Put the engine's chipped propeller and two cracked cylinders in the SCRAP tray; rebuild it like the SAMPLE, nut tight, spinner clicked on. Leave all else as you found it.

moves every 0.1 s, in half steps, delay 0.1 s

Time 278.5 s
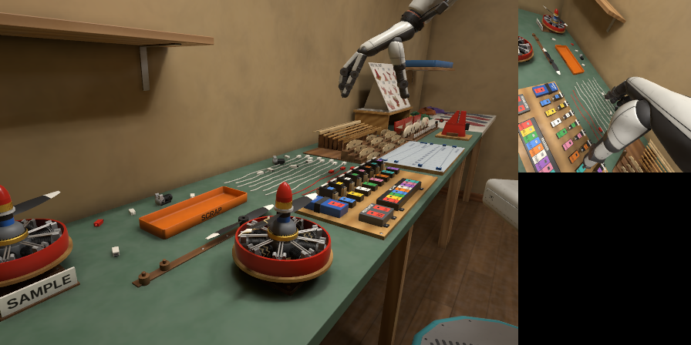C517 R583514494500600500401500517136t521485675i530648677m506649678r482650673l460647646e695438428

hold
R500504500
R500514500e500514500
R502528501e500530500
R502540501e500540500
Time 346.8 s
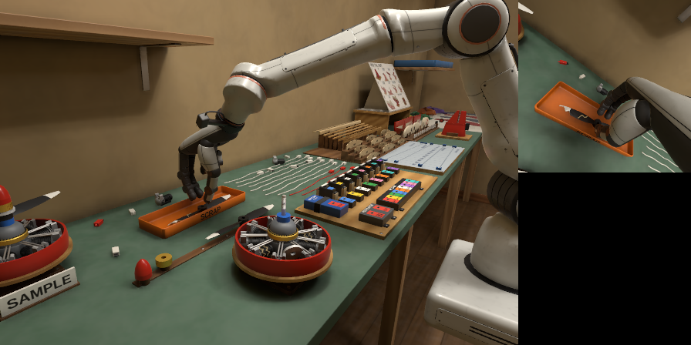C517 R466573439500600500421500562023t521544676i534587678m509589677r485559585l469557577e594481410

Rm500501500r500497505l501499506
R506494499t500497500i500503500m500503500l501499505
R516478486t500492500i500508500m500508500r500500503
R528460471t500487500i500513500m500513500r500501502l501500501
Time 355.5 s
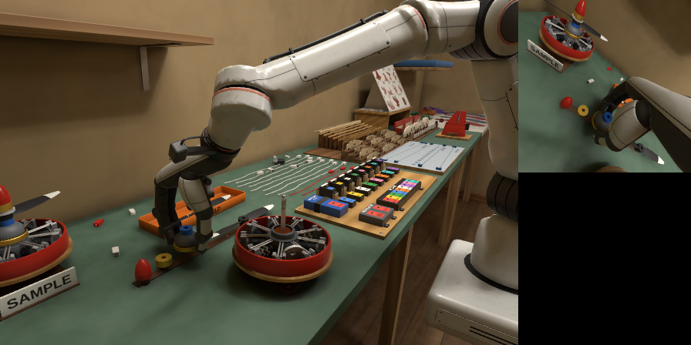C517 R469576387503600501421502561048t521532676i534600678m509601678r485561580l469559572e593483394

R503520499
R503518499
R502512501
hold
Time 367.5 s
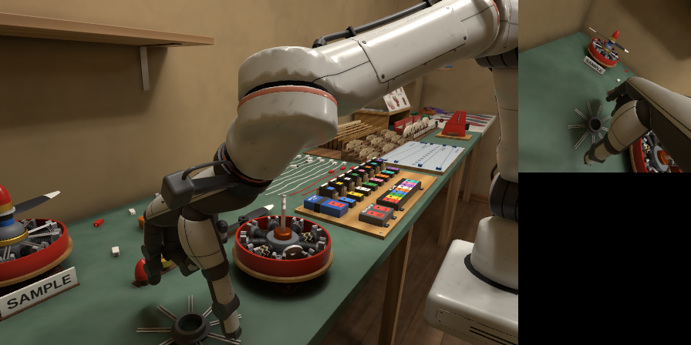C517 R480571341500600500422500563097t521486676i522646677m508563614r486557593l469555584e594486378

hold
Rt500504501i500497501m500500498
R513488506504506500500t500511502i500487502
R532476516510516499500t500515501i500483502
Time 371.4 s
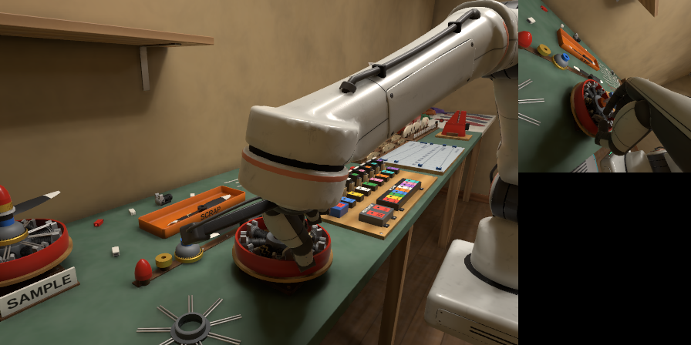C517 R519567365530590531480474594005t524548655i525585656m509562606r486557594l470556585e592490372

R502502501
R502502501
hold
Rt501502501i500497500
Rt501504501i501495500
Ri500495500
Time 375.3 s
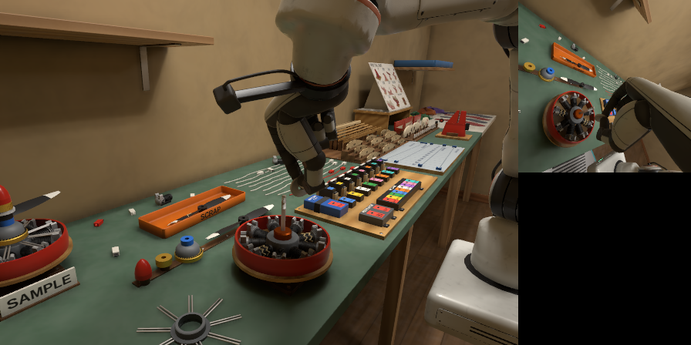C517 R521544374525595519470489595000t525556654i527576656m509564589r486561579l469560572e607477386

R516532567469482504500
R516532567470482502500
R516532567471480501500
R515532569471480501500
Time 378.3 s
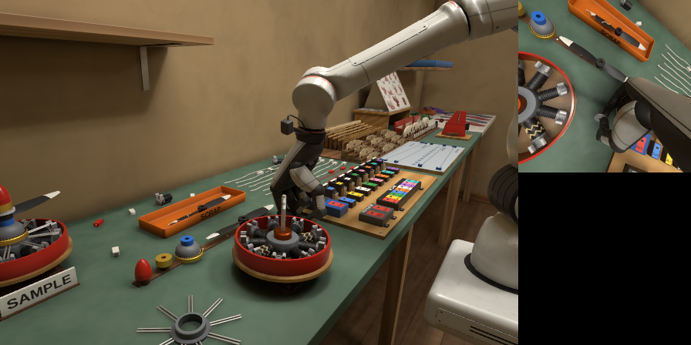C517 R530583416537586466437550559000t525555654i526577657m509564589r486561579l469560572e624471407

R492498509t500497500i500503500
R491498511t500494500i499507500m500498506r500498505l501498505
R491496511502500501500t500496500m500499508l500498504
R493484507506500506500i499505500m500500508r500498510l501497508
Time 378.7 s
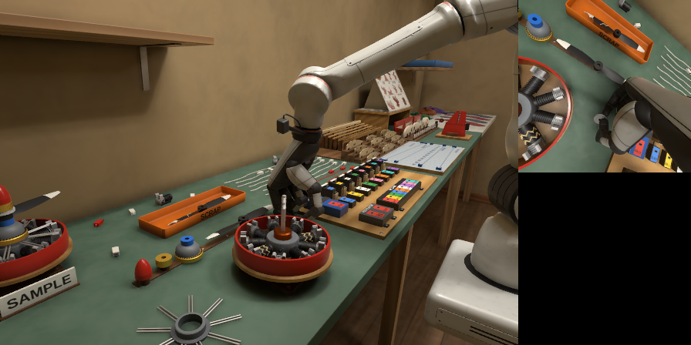C517 R528583418537586466437551559000t525551654i526581657m509563591r486560580l469559573e622471408

R497470505511500512500t500499500i499503500m499500509r500498507l500499505
R499458502515500517500i500501500m499500503r500500505l500501504
R501456503516500520500i500499500m500500503r500500503l501500502
R502470501510500514500m500500503r500500503l501500502
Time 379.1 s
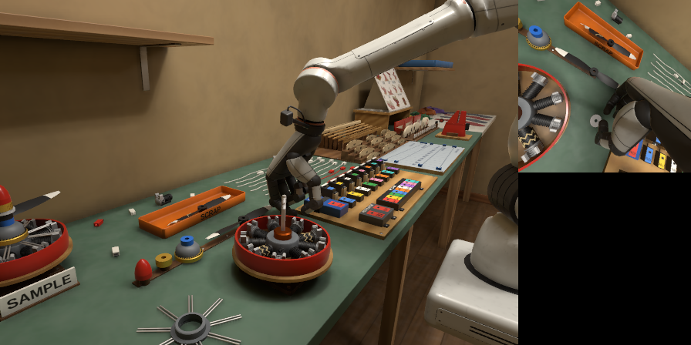C517 R526578420530591472433541562006t525548654i525587657m509562601r486558590l469557581e628470406

Rm500500503
Rm500500503r500499502l500499502
hold
R502496497500502500500t500497500i500503499l501499501
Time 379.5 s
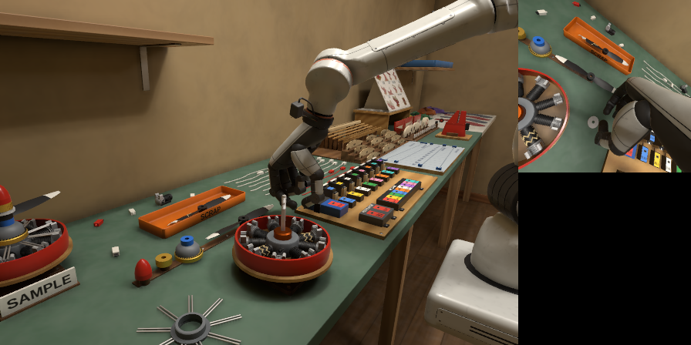C517 R526574420525594476431534564005t525548654i525586657m509562604r486557593l469557583e633470405

R506488475507508504500t500496500i500504499l501500501
R508478450513516509500
R511468431517522511500t500498500
R511466424520526510500
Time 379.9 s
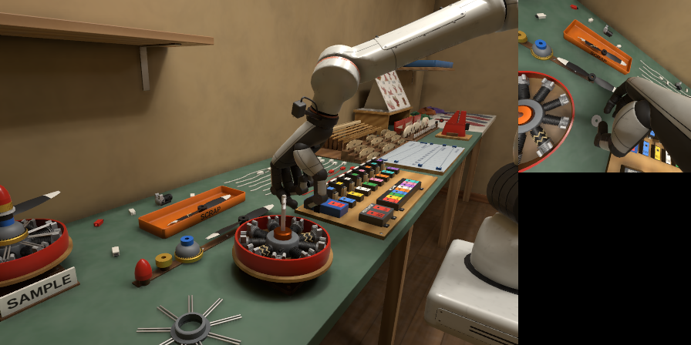C517 R527572415520596479434529570011t524544654i525589656m509562605r486557594l470556584e637470405

R511466424520526510500
R510466421518528509500
R509468423517526506500
R509472427518524505500
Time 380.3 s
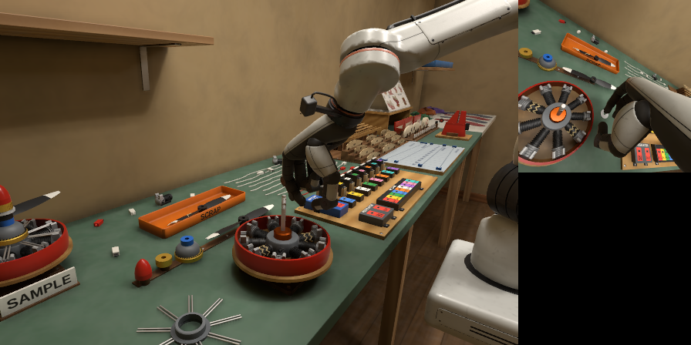C517 R528565399508599491449512585012t524543654i525590656m509562605r486557594l470556585e640470405

R507476441515518502500
R504484460509512501500
R504492479504508498500
hold
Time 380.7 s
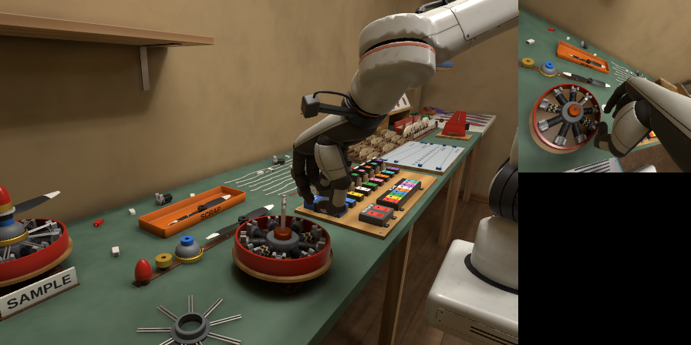C517 R529560387503600502461499592012t524543654i525590656m509562605r486557594l470556585e633470402

hold
hold
hold
hold
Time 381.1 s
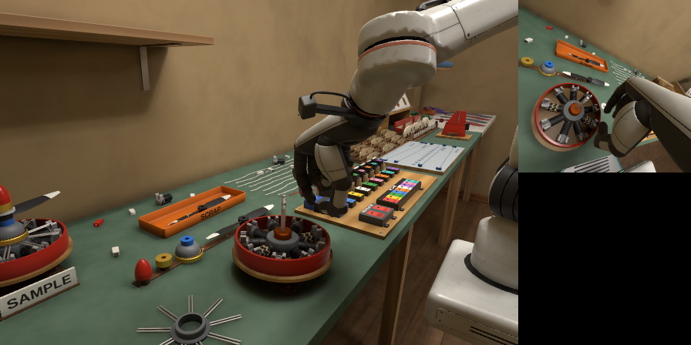C517 R530560386505600502463500593012t524543654i525590656m509562605r486557594l470556585e632470402

hold
R500522500
R500542500
R502544501
R502530504
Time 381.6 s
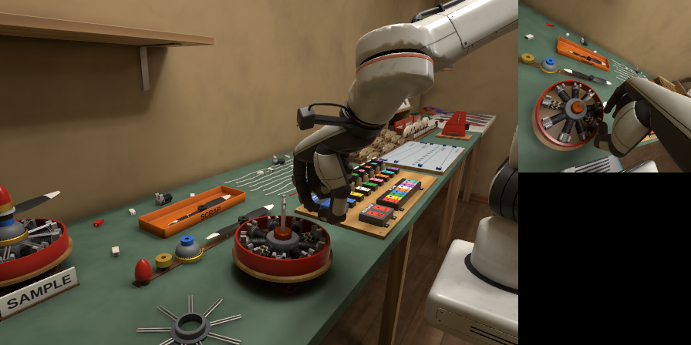C517 R529563386505600502463500593012t524543654i525590656m509562605r486557594l470556585e630470401

R503524502
R502520501
R500512500
hold
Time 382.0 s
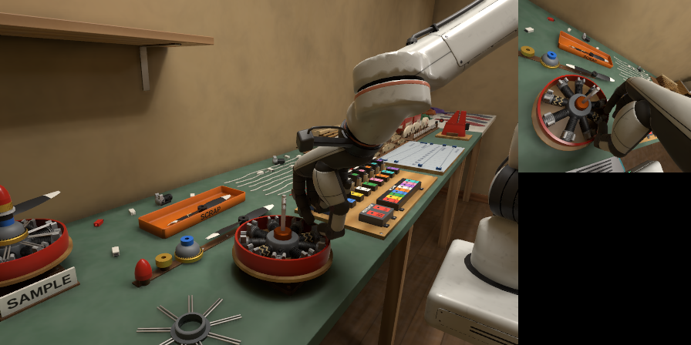C517 R529570386505600502463500593012t524543654i525590656m509562605r486557594l470556585e629470400

Ri499500501
hold
Rt501502500i500499500
Rt501505501i501495500
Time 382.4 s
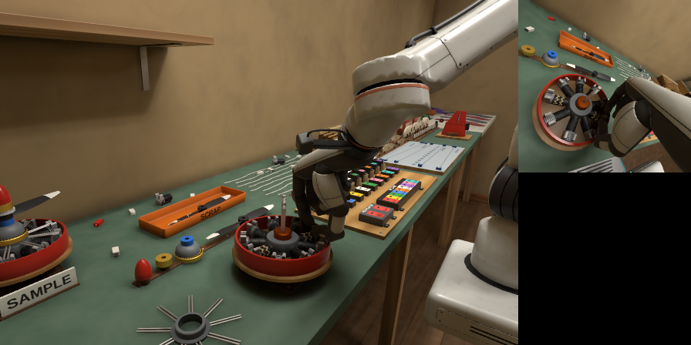C517 R529571386505600502462500593012t524543654i525590657m509562605r486557594l470556585e629470400

hold
Rt500503500i500495500
Rt499502500i500495500
Rt499498499i500498499
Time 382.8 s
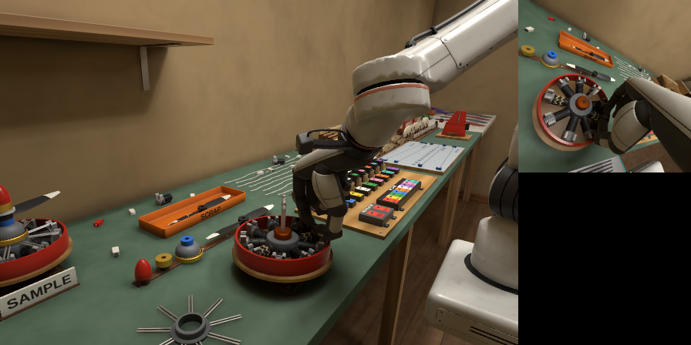C517 R529571386505600502463500593005t525548655i525586657m509562605r486557594l470556585e629470400

Rt501501498i501497497m500500498r500501498l500500498
Rt501502498m500500496r500500496l500500496
Rt500504499i500496499m500500495r500500496
R502498501t500503500i500497500m500500495r500500496l501501496
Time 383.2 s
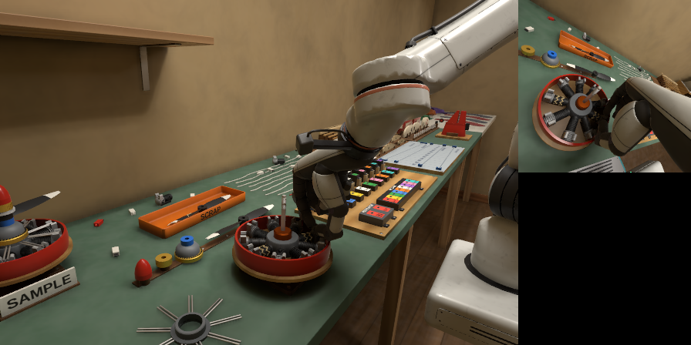C517 R529571386505600502463500593005t525547654i526584656m509562603r486557592l470556582e629470400

R502496501t500503499m500500496r500500496l501501497
R502494501m500500496r500500496l501501497
R502490501m500500496r500501496l500501497
R502480501
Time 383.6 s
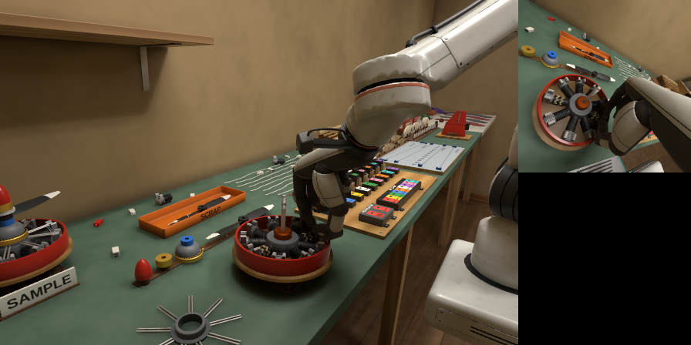C517 R529570386505600502463500593005t524547655i525584657m509562597r486557587l470557578e629470400

R501470503m500501497r499502498l500501498
R501462503
R502458501
R502470501t501504499i501496499r500501499
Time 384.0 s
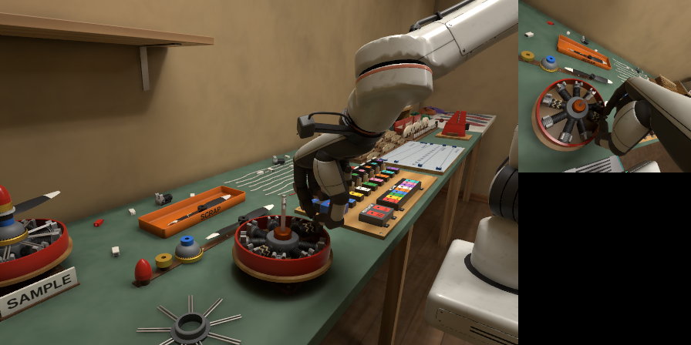C517 R529564386505600502463500593005t524547654i525584657m509563593r486559584l469558575e631470401

hold
Rr500501499
Rt500504498
R500498500
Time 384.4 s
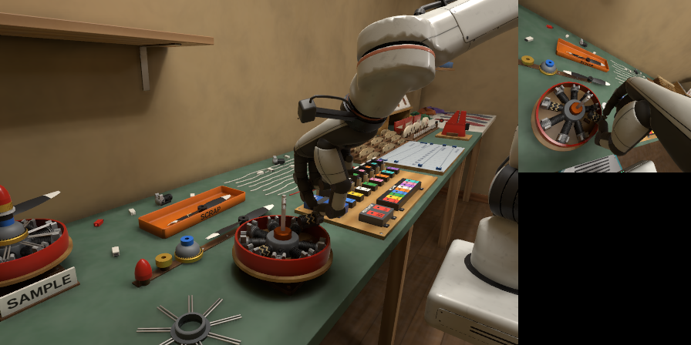C517 R530561386505600502462500593005t524547655i526583657m509563593r486560583l469558575e632470402

R500482500i500497498
R502460501
R498436503
R492422505
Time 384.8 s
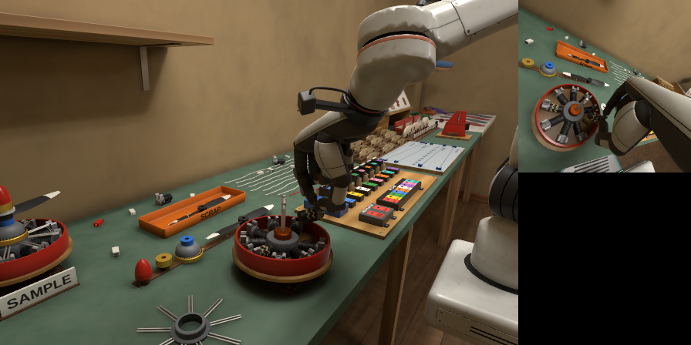C517 R529557386505600502462500593005t524547655i525584657m509563593r486560583l469558575e632470402

R471434515500496500500t501505498i501496498m500500499r500500499l500500499
R443462525500492500500t501506498i501495498m500500498r500501498
R421494535500490500500m500501498r500501497l500501498
R414522538500490500500m500501498
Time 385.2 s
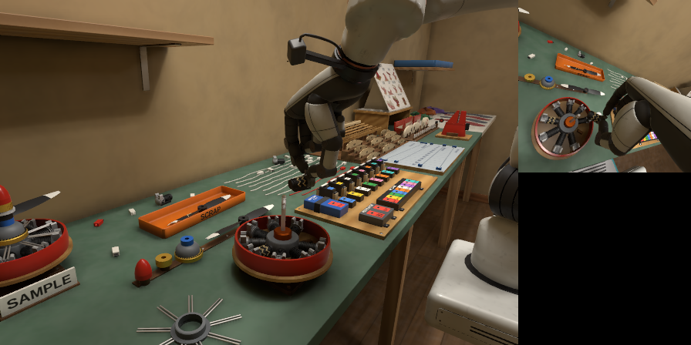C517 R523544389505600502460500591005t524547655i526584657m509563591r486560582l469558574e631470402

R408534541500488500500t501507497i501494497
R404538543501486503500i501493497
R403538545500486504500t501508496
R404536543500488504500
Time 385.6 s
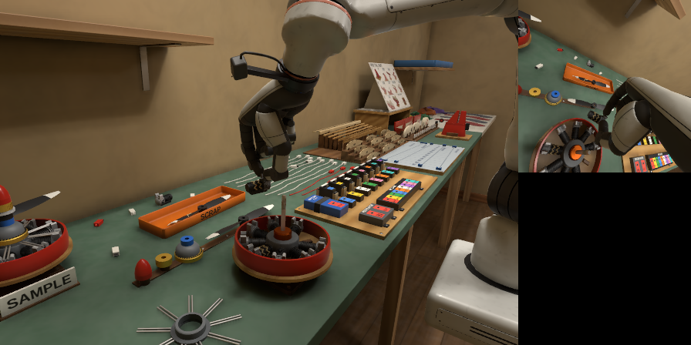C517 R503550397506600503452501587005t524547655i525584657m509564590r486561580l469559573e617472398

R405536541500488504500
R405536541500486504500
R404536543500486504500
R408534541500488504500
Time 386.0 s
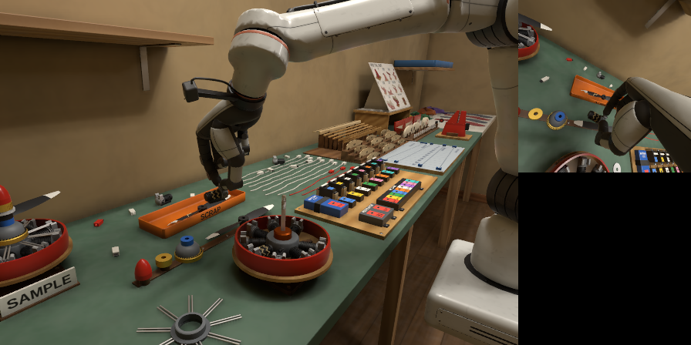C517 R481558406506600503443501582005t524548655i525584657m509564590r486561580l469559573e601478398

R415532536500490504500
R427528532501490506500
R442522527501492506500
R457516520500494504500
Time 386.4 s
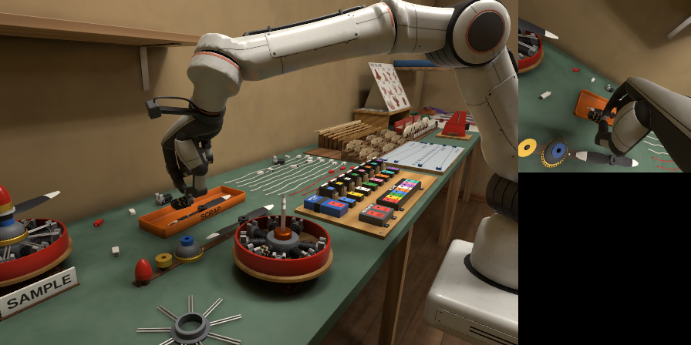C517 R463564413506600503437501577005t524548655i525584657m509564590r486561580l469559573e586486400

R476508511
R492502505501498503500
Rt501507497m500500499r499501499
R503498499501500503500t501505498i501495498
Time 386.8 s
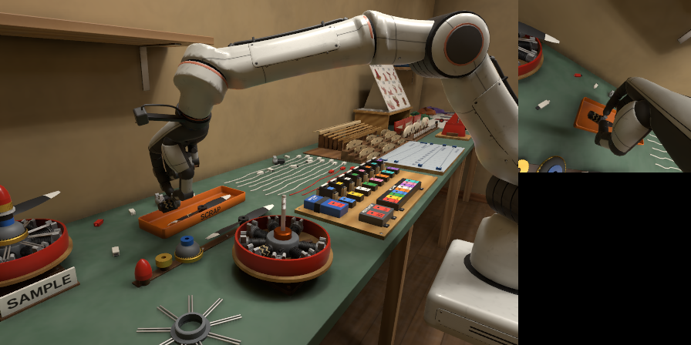C517 R456567416505600503434501575005t524548655i525584657m509564590r486561580l469559573e581490401

Rt501504498i501497498m500499501r499500500
Rm500499502r500499501l501499501
Rm500499503r500499502l501499502
hold
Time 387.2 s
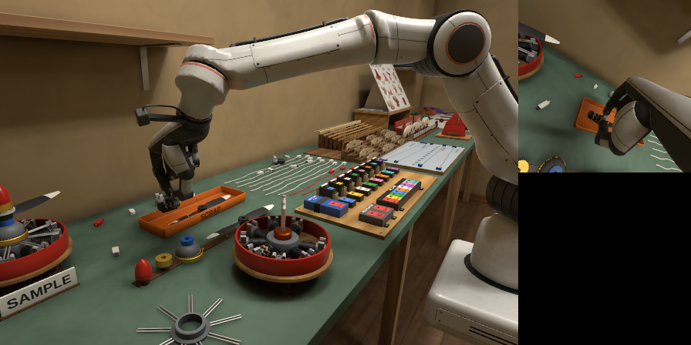C517 R456567416504600503434500575005t524548655i526584657m509564590r485561580l469559573e582490401

hold
R503496499
hold
hold
R504498500
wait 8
R502520504
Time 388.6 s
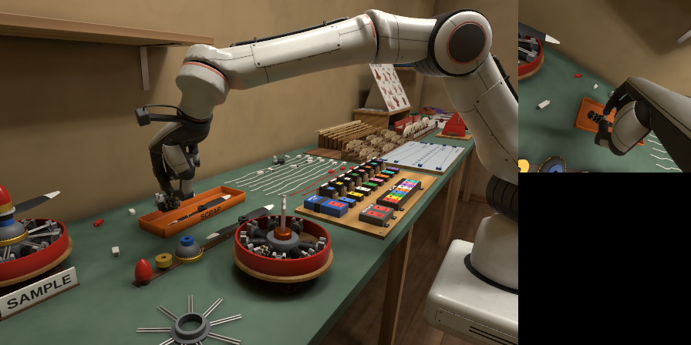C517 R457567416504600503434500575005t525548655i526584657m509563592r485560582l469558574e582489401

R501542506500498500500
R502548504i500496499
R503534502
R504528500
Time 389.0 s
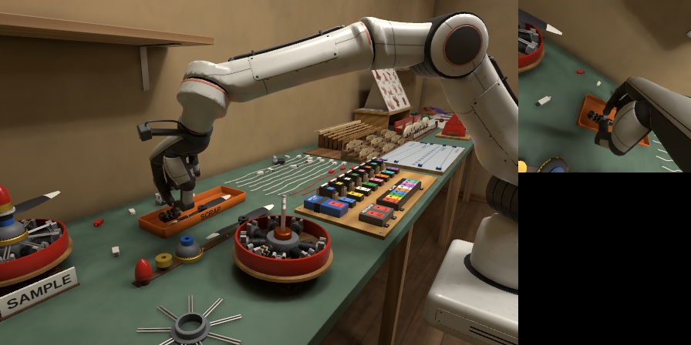C517 R456574417504600503434500575005t525548655i526584657m509563592r485560582l469559574e581490401

R503522499
R503512499
R502502501
hold
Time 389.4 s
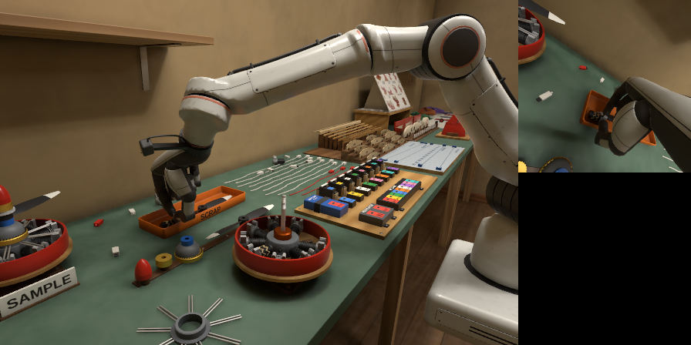C517 R457579417504600503434500575005t525548655i525584657m509563592r485560582l469559574e580491401

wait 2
Rt500502499i500498499
Rt500499500i500501500
hold
Rt500498500i500502500
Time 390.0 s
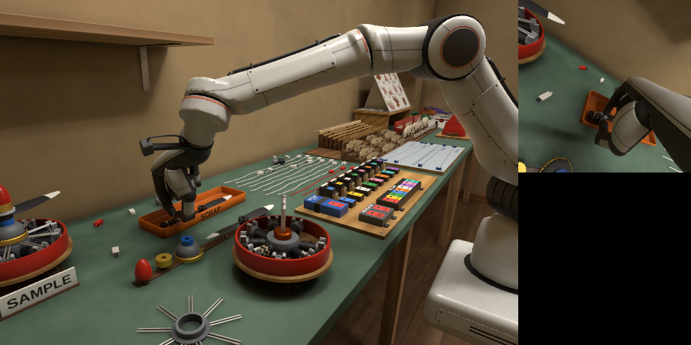C517 R456579417504600503434500575005t524547654i525584657m509563592r485560582l469558574e580491401

Rt500497500i500503500
Rt500496500i499504500
Rt500498500i499504500m500499505r500498503l501498503
Rm500499508r501497505l501497504
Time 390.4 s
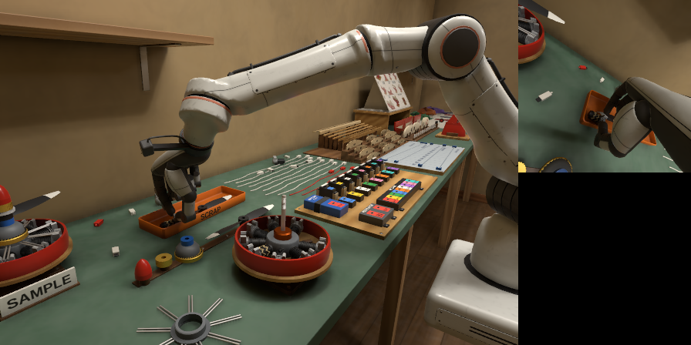C517 R456579417504600503434500575011t524544654i525588657m509563592r485560582l469558574e580491401

Rm500500509r501496505l500499503
R503496499m499500507r500497505l500500502
R503482499m499500503r500500503l501500502
R503462499m500500503r500500503l501500502
